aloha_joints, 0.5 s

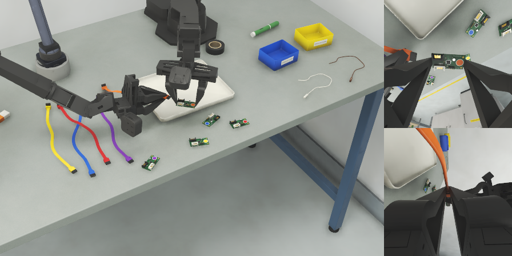R joints 53 44 83 -41 -36 120, 401 120 97, 24 96 -13, -1 13 99, 5. L joints 38 27 75 2 71 -13, 455 155 100, 7 -9 -99, 77 64 -1, 49. Camera 1312 -526 995, -57 47 -67, 62 78 1
[0.661, 0.477, 1.313, 0.033, 1.243, -0.225, 0.74, 0.930, 0.767, 1.446, -0.716, -0.631, 2.092, 0.08]

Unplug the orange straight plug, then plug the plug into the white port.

[0.685, 0.521, 1.227, 0.078, 1.308, -1.210, 0.67, 0.929, 0.764, 1.454, -0.700, -0.631, 2.080, 0.00]
